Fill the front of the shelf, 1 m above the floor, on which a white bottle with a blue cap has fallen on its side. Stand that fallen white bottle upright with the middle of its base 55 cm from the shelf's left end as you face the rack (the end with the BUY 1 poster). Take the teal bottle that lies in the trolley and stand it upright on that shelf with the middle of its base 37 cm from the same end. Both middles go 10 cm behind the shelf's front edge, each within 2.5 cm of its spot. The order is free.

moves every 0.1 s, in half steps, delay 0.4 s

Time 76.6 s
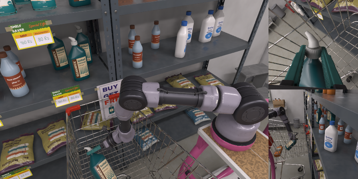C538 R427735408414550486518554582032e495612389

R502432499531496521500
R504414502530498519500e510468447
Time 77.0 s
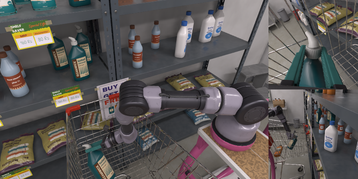C538 R426724406408537490504535594032e495610379

R505370509515504514500
R509372511514504515500
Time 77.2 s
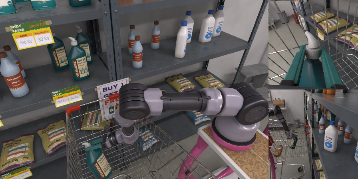C538 R427718406405532492500523597032e495610374

R508374514512504516500
R510374517509506518500e526434482
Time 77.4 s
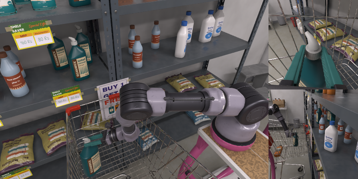C538 R427708407404528496500514599032e497605369

R512376523508506521500
R514378524507506524500
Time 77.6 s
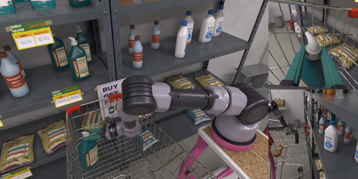C538 R427695408403524499501508600032e499596365

R518384534506508525500
R521392534505510523500
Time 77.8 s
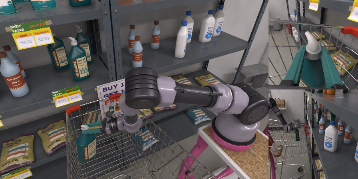C538 R428680410402518502503504600032e504583363

R521412531504508519500
R519434524501506513500e511480496
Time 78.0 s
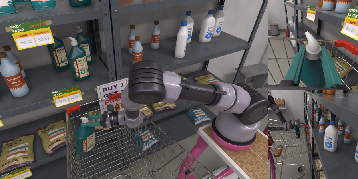C538 R429671412401514504504502600032e505580362

R511462514501504509500e504496495
Re498504497
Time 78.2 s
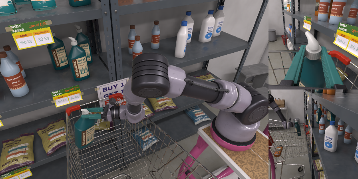C538 R431660415400506507507500600032e508574362

R503490501
R503492498500500504500
